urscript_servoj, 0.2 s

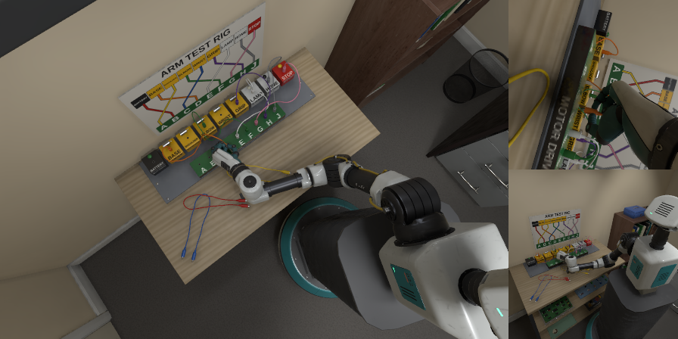R joints 2 26 90 -44 -72 14, 395 -561 75, -31 -84 -45, 93 -37 6, 2, tips 17 34 107, 19 56 108, 7 45 63, -10 43 56, -22 42 51. Torso joints 312. Base. Camera 391 -245 1096, -7 -18 -98, -95 30 1
servoj([0.0430, 0.4612, 1.5738, -0.7726, -1.2484, 0.2432])
rq_move(250)
set_thumb([0.017, 0.034, 0.107])
set_index([0.019, 0.056, 0.108])
set_middle([0.007, 0.045, 0.063])
set_ring([-0.010, 0.043, 0.056])
set_little([-0.022, 0.042, 0.051])
set_torso([0.312])
set_base([0.000, 0.000, 0.0000])

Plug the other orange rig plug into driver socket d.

servoj([0.0276, 0.4693, 1.5543, -0.7746, -1.2278, 0.2750])
rq_move(255)
set_thumb([0.018, 0.039, 0.104])
set_index([0.020, 0.051, 0.106])
set_middle([0.007, 0.045, 0.062])
set_ring([-0.010, 0.043, 0.055])
set_little([-0.021, 0.042, 0.051])
set_base([0.000, 0.000, 0.0001])
